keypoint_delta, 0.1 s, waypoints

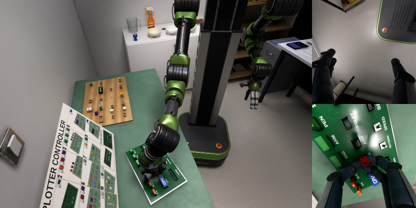R -34 714 344, 12 99 6, 97 -13 20, 2, tips 0 -11 143, 12 15 146, -12 3 143. L 569 804 833, -5 93 -36, 13 37 92, 126, tips 0 75 145, 12 -74 147, -12 -74 147. Base. Camera 1594, -3 69 72, 100 4 0

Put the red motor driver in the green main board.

R496509500512498502503498500t500523488i500463477m500496499 L499500500501500499501500499 B500500500
